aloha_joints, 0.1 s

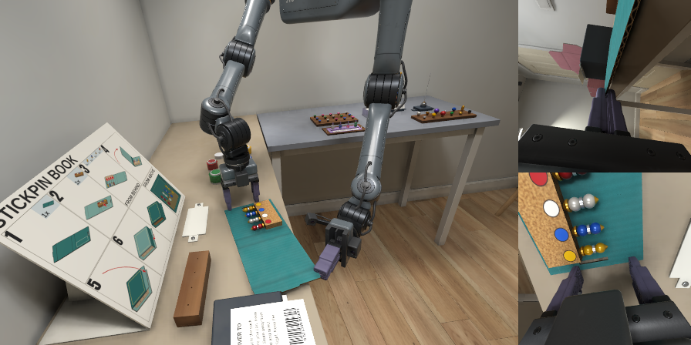R joints 38 -14 -51 38 -53 -63 27, 443 95 15, 0 -1 -100, 95 -32 0, 71. L joints -6 -3 28 53 -12 45 78, 451 405 7, 94 33 4, 2 7 -100, 2. Torso joints 727. Base. Camera 748 651 453, -49 -73 -48, -80 59 -8
[-0.101, -0.058, 0.484, 0.932, -0.216, 0.781, 1.362, 0.02, 0.660, -0.241, -0.895, 0.661, -0.921, -1.105, 0.478, 0.75, 0.727, 0.000, 0.000, 0.000]

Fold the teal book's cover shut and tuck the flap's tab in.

[-0.076, -0.006, 0.400, 0.848, -0.159, 1.004, 1.212, 0.00, 0.663, -0.250, -0.918, 0.616, -0.872, -1.074, 0.447, 0.75, 0.726, 0.000, 0.000, 0.000]
